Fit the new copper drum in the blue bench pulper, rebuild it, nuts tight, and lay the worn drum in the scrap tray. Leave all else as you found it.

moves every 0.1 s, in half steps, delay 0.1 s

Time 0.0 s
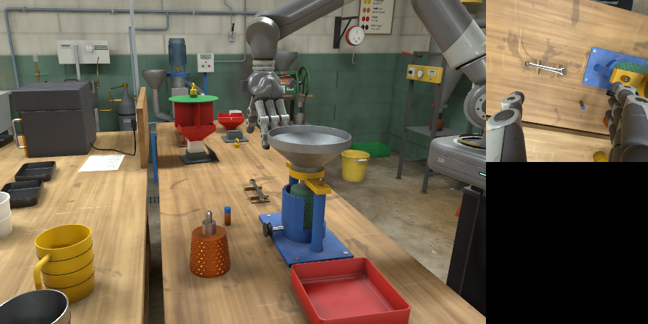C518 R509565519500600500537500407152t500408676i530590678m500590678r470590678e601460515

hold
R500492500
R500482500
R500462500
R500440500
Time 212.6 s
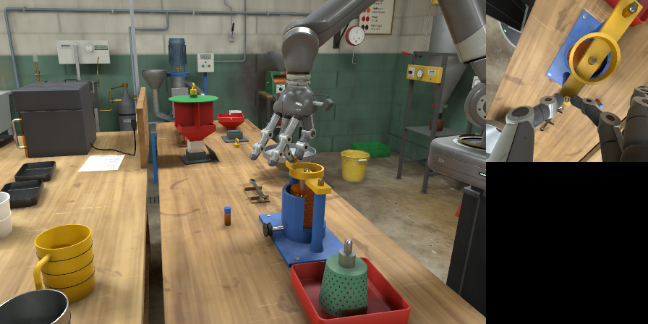C518 R529572493500600500427500431011t500482676i530620661m500516678r470622659e613450503

R500504498500508500500t500504498i500503497m500493497r500502498
R500502500500544500500t500509496i500499500m500487494r500498502
R500502500500584500500t500512495i500496503m500483492r500494505
R500500500500600500500i500494504m500484493r500492507
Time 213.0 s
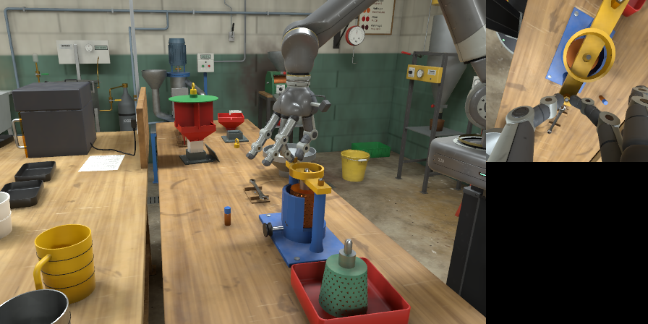C518 R529573493500600500409500459008t500483675i530615665m500514677r470619662e612450501

R500500500500602500500i500496503r500492506
R498500502500602500500i500498501r500493505
R498500502500602500500i500500499r500494504
R500500500500602500500
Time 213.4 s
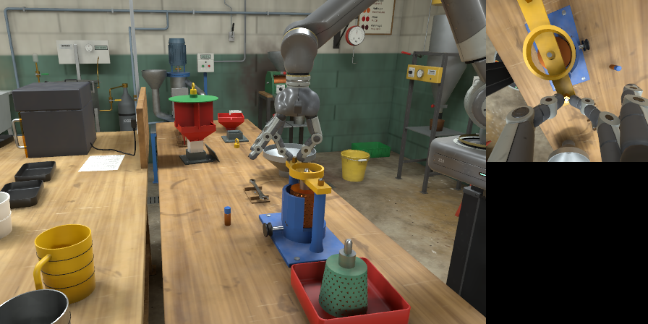C518 R529573493500600500406500535007t500483675i530605672m500514677r470610669e612450497

R500500500500602500500i500503498r500496503e501498492
R500500500500602500500r500496502
R500500502500602500500
R500500502500602500500r500499500
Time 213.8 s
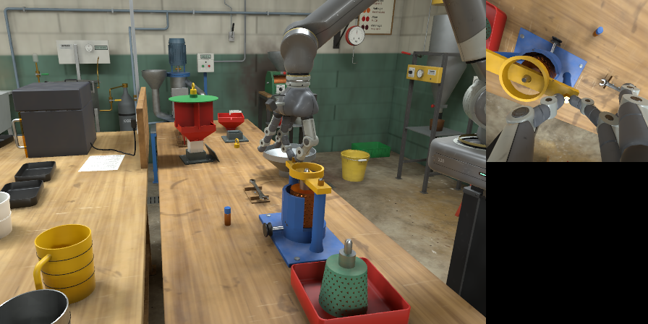C518 R530573493500600500459500591007t500483675i530605672m500514677r470604672e612449495

R500500502500602502500i500503498r500497502
R500500502500602500500r500495502
R500500500500604500500
R498500500500602500500
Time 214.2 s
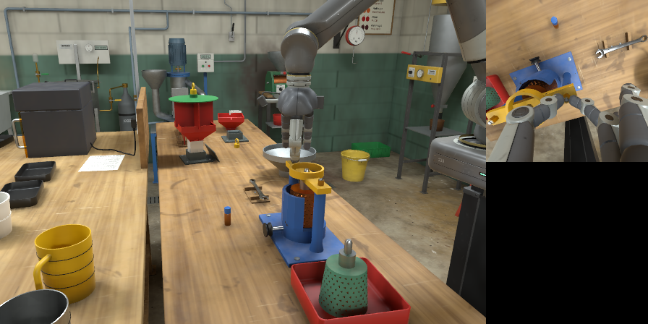C518 R530573493500600499526501597007t500483675i530605672m500514677r470600674e612449492

R500500502500594500500t500509497m500488495r500499501
R500500502500558500500t500503499i500501499m500496499r500501500
R500498502500520500500t500499500i500501500m500501500
R500496502t500498500m500502500
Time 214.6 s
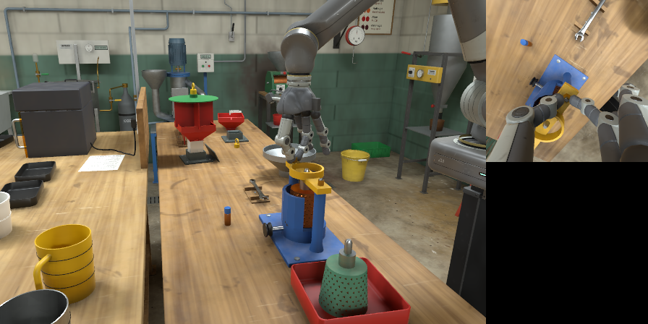C518 R530573493500600499573501568009t500482676i530603673m500514678r470599675e612449489

R498496502502492500500t500497500i500502499m500503500
R500498500502456500500t500496500m500504500e499500512
R500500498500418500500t500495500i500510493m500505500r500512492
R500500502500400500500t500497500i500510493r500516490
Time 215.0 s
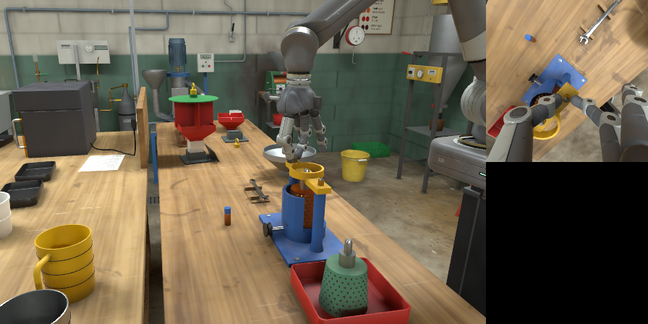C518 R530572493500600500548500588017t500478676i530607671m500519678r470602673e612449491

R500500500500396500500i500509493r500516489
R500500498500396500500i500510492r500513490
R500500500500398500500i500510492m500501500r500510492
R500500500500400500500i500508493
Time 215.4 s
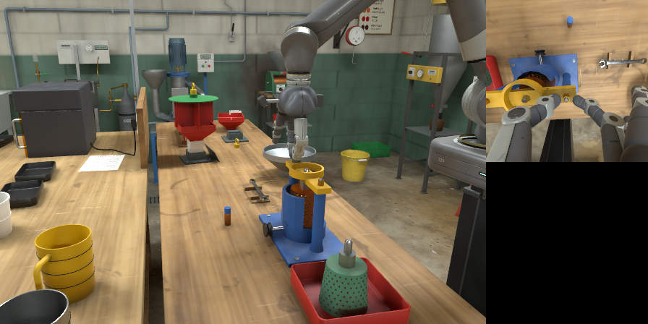C518 R529572493500600500471500596021t500477676i530620661m500521678r470620660e613449493

R498500500500398500500r500504497
R498500500500398500500i500502498e498504520
R500500500500398500500
R500498500500398500500
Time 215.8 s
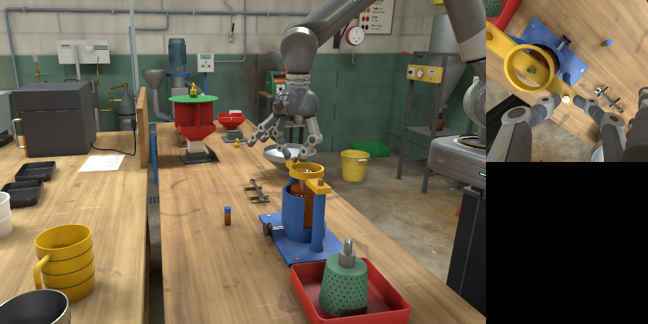C518 R529572493500600500412500547022t500477676i530624657m500521678r470625657e612449497

R500498498500398500500
R500500498500398500500
R500502500500400500500t500504500m500496500
R502502500500400500500t500505500m500495500e498504522
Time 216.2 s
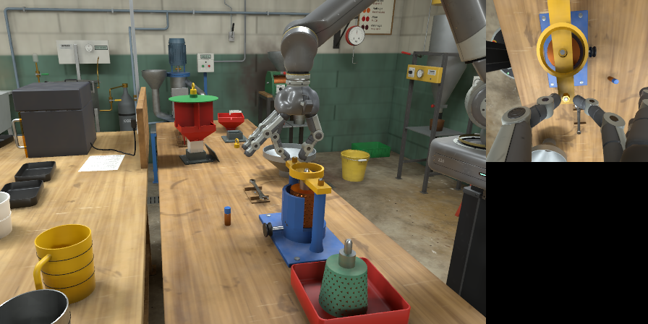C518 R529572493500600500402500480021t500477676i530625657m500521678r470625657e612450499

R502502498500406500500
R500502500500442500500t500505500m500495500
R500502500500480500500t500505500m500495500
Rt500499500m500495500
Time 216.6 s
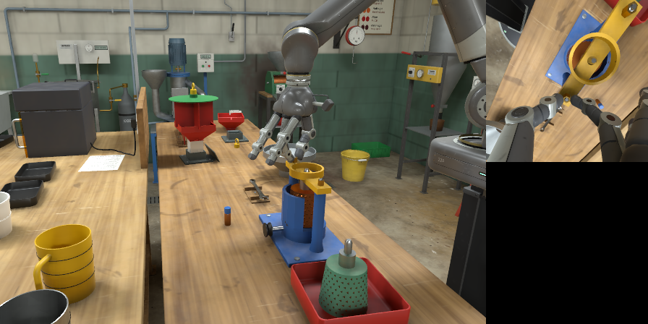C518 R529572493500600500427500432011t500482676i530625657m500516678r470625657e612450503

R500502500500508500500t500502499m500497499
R498502500500544500500t500506497i500496504m500491496r500496503
R500502502500584500500t500511496i500493506m500485493r500493506
R500502500500600500500t500512495i500493506m500484492r500493506
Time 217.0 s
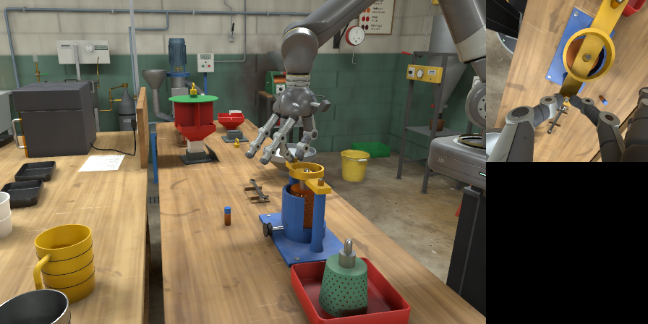C518 R529573493500600500409500459008t500482675i530622660m500514678r470621660e612450501

R500500500500602500500i500492506m500484493r500492506
R500500500500602500500t500511496i500492506r500492506
R500500500500602500500i500492506r500492506
R500500500500602500500i500492505r500492505e499500490
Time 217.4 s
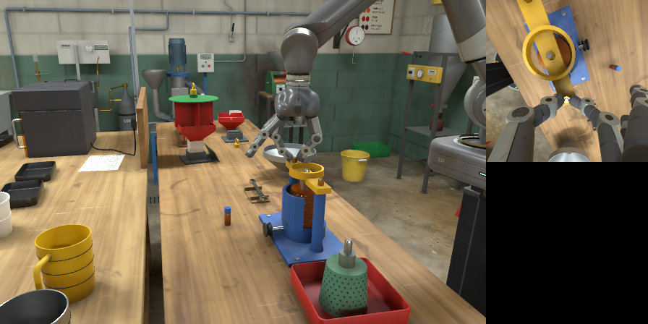C518 R529573493500600500406500535007t500483675i530612667m500514677r470612667e612449497

R500500502500602500500i500492505r500492505
R500500502500602500500i500493504r500493504
R500500500500602500500i500492504r500492504
R500500500500602500500
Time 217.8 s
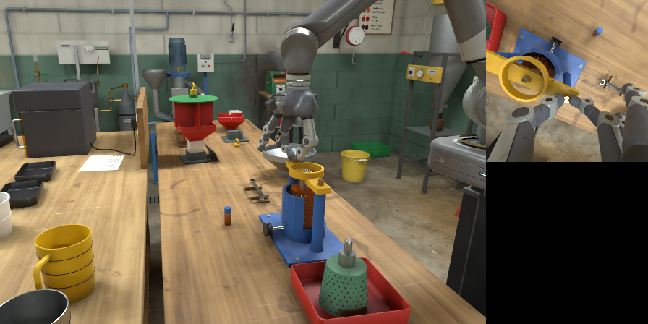C518 R530573493500600500459500591007t500483675i530603673m500513677r470602673e612449494

R500500502500602500500i500494503r500494503
R500500502500602500500i500494503r500495502
R500500500500602500500
R500500500500602500500
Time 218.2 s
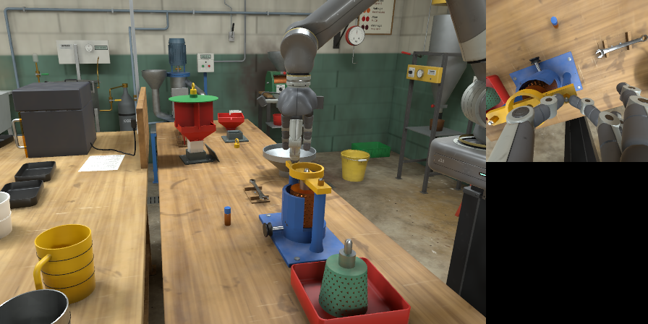C518 R530573493500600499535501594007t500483675i530596676m500513677r470595676e612449491

R500500500500594500500e499500494
R500500502502558500500
R500500502502520500500
hold
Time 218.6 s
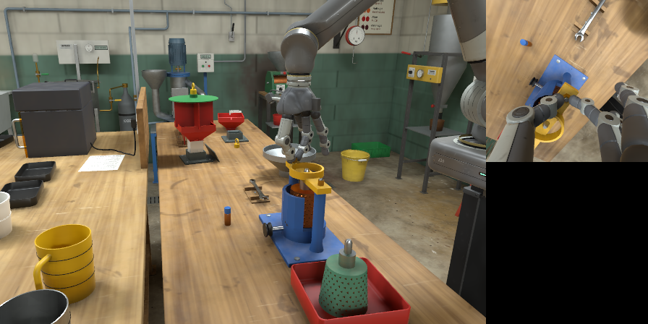C518 R530573493500600500573500568007t500483675i530595677m500514677r470595676e612449489

hold
Rt500508497m500488495
R500498502t500503499m500496499
Rt500499500m500501500
R498496502500492500500t500498500m500502500
R498496502500456500500t500497500m500503500
R500498500500418500500t500496500m500504500
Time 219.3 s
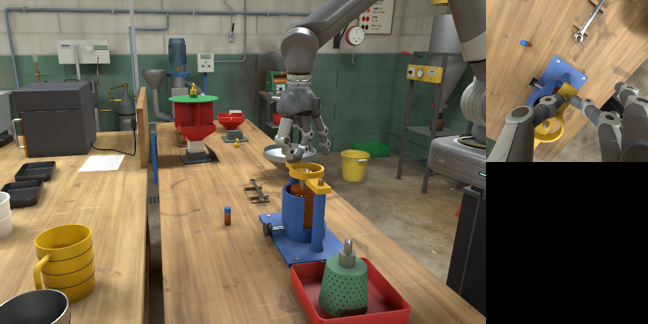C518 R530572493500600500571500570011t500481676i530595677m500515678r470595676e612449490

R500500500500400500500t500496500i500515492m500505500r500514493
R500500500500398500500i500522487m500504500r500517491
R500500500500398500500i500522486r500517490
R500500500500398500500t500499500i500515489r500516489
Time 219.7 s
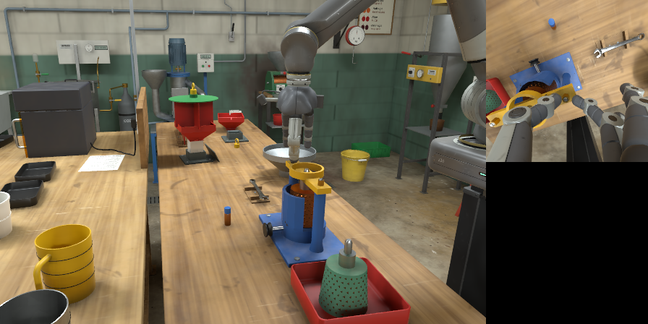C518 R529572493499600500500500600020t500477676i530611668m500520678r470608669e613449492

R500500498500398500500i500509492m500501500r500513490
R500500498500398500500i500506495r500509493e498502520
R500500500500398500500
R498500500500398500500r500504496
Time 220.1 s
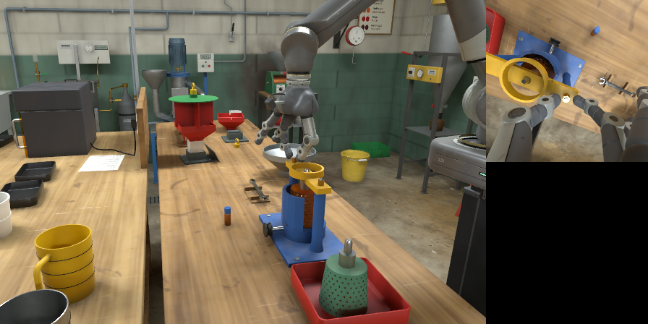C518 R529572493500600500429500571022t500477676i530623658m500521678r470622660e612449496

R500500498500398500500r500503497
R500500498500398500500
R500500500500398500500r500504497
R500500500500398500500t500504500m500496500r500503497
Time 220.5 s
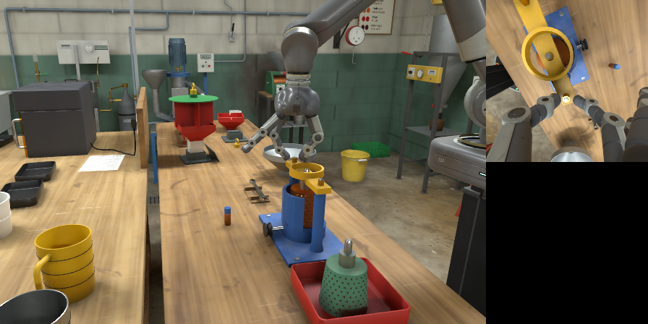C518 R529572493500600500400500500022t500476676i530624657m500522678r470622659e612450499

R500502500500398500500t500505500m500495500r500502498e500504522
R502502500500406500500t500505500m500495500
R500502502500442500500t500505500m500495500
R500502500500480500500t500505500m500495500
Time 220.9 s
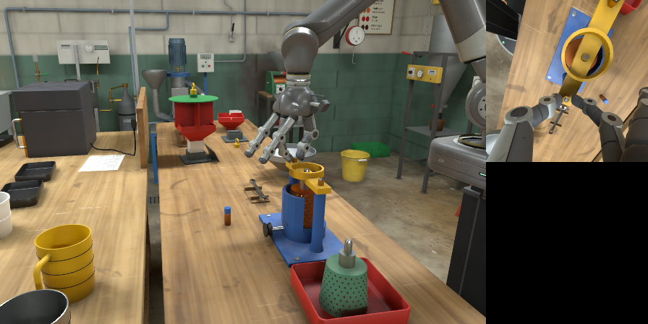C518 R529572493500600499425499434013t500481676i530624657m500517678r470625657e612450503

R500502498t500505500m500499500
R500502500500508500500t500506497i500498502m500491496r500497502
R500502500500546500500t500513494i500494505m500480491r500493506
R498502498500584500500t500518491i500493506m500471485r500493506
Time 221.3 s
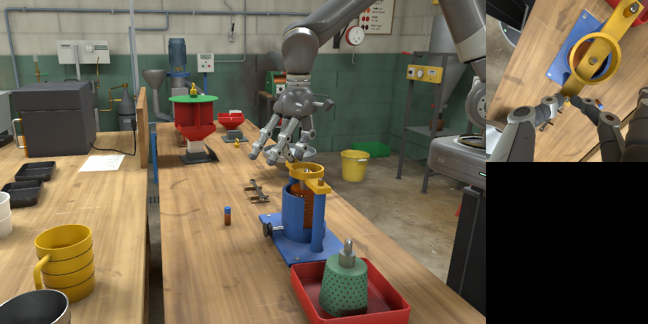C518 R529573493500600499423499436008t500483676i530624658m500515678r470623658e612450502

R498500498500600500500i500492506m500472486r500492506
R498500500500602500500t500518492i500492506r500492506
R498502500500602500500i500492506r500492506
R498500500500602500500i500492505r500492505e499498490
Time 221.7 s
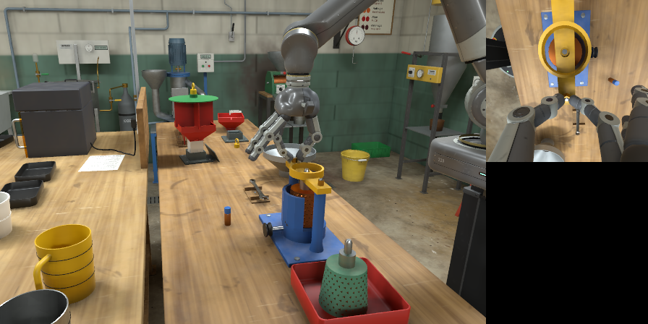C518 R529573493500600500400500506006t500484675i530614666m500513677r470614666e612450498

R498500500500604500500i500492505r500492505
R498502500500604500500i500492505r500492505
R498500500500602500500i500492505r500492505
R498500502500602500500r500492504
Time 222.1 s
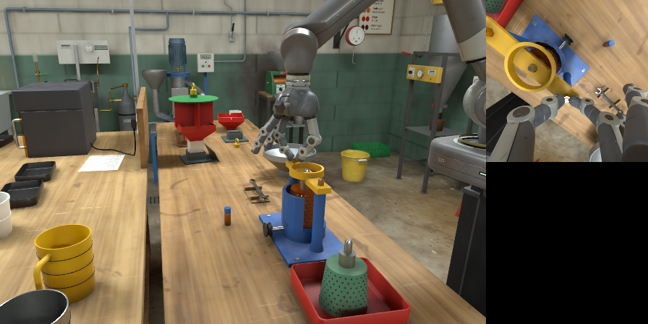C518 R530573493500600500427500569006t500484675i530605671m500514677r470605671e612449496

R498502502500602502500
R498500502500602502500
R498500502500602500500r500497501
R498502502500602500500e499500492
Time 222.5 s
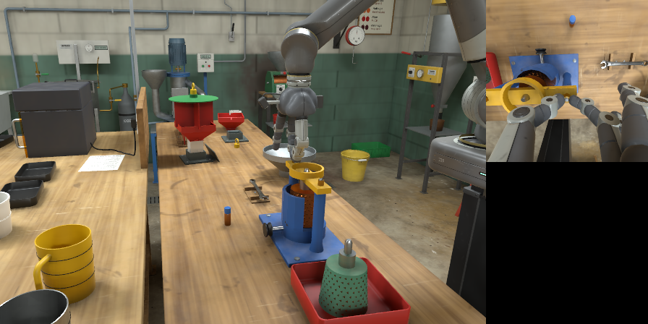C518 R530573493500600499497501600006t500484675i530600675m500513677r470597675e612449492

R498500502500602500500
R500500502500596500500t500514494m500479491
R498500502502560500500t500505498m500493497
Rt500499500m500501500r500501500
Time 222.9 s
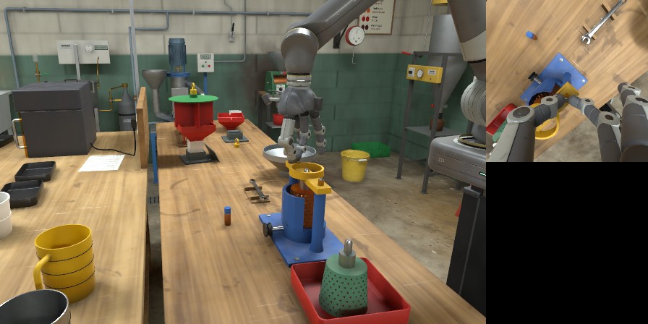C518 R530573493500600499567501575006t500484675i530599675m500514677r470595676e612449489

R500498502500502500500t500498500m500502500
R500496504500492500500t500497500m500502500
R500498502500456500500t500496500m500503500
R500498500500416500500t500495500i500512492m500505500r500514492
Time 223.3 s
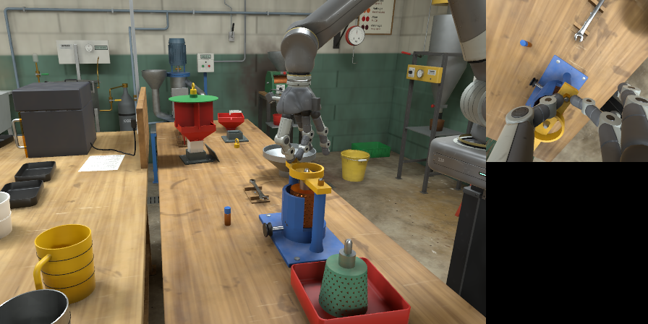C518 R530572493500600500572500570012t500481676i530599675m500516678r470596676e612449489

R498500500500400500500i500518488r500517490
R498500502500398500500i500519487m500503500r500519489
R500500500500398500500i500514490r500515489
R500500500500398500500i500508493r500511491e500502520
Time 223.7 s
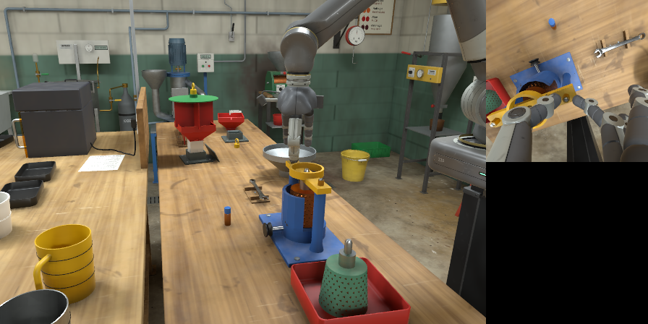C518 R529572493500600500500500600021t500477676i530618663m500521678r470615665e612449492

R500500500500398500500i500504496r500507494
R500500500500398500500i500503497r500505496
R500500498500398500500
R500500498500398500500
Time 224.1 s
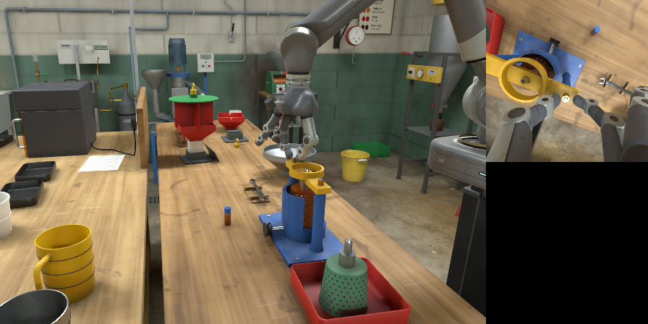C518 R529572493500600500429500571022t500476676i530620661m500521678r470624657e612449496

R498500500500398500500
R500500500500398500500i500505496
R500500500500398500500
R500500500500398500500t500504500i500503497m500496500e500504522
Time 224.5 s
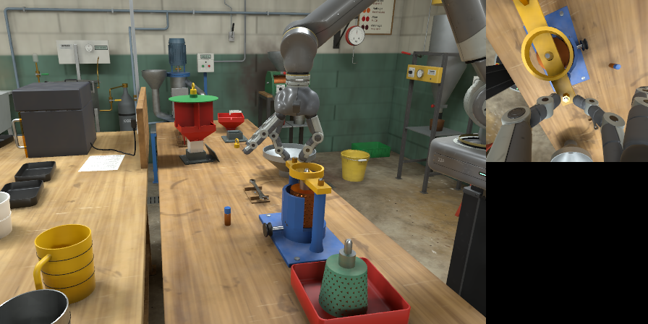C518 R529572493500600500400500500022t500476676i530623658m500521678r470625657e612450499

R500500500500398500500t500505500m500495500
R500502500500406500500t500505500m500495500
R502502498500442500500t500505500m500495500
Rt500505500m500495500
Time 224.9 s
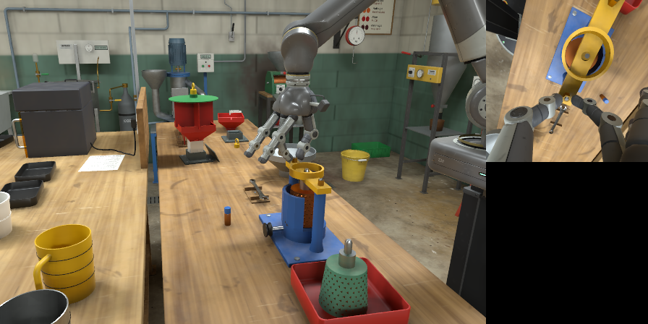C518 R529573493500600500421500438014t500480676i530625657m500517678r470625657e612450502

R500502500500498500500t500499500m500495500
R500504500500508500500t500504499i500499501m500494498r500499501
R500502500500544500500t500511495i500494506m500484492r500495504
R500502502500582500500t500518492i500493506m500475487r500493506
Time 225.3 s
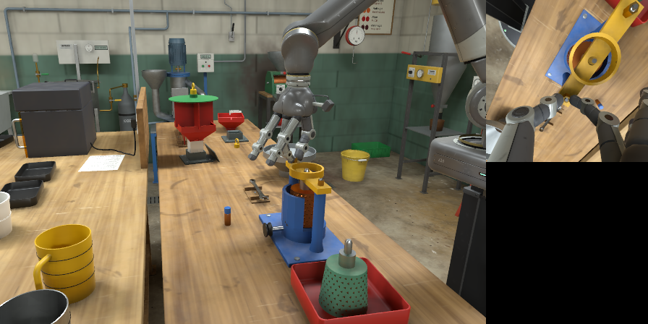C518 R529573492500600500423500436009t500482676i530625657m500514678r470624657e612450501

R500502502500598500500t500519492i500493506m500473486r500493506
R500500502500600500500t500519492i500492506m500473486r500492506
R500500500500600500500t500518492i500492506r500492506
R498500500500600500500i500492506r500492506e499498492
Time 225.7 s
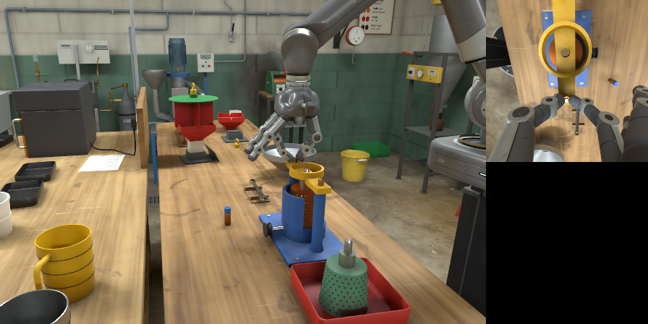C518 R529573493500600500400500495006t500484675i530617664m500513678r470617664e612450498

R498500500500600500500i500492505r500492505
R500500502500598500500i500492505r500492505
R500500502500600500500
R500500502500600500500i500494503r500494504
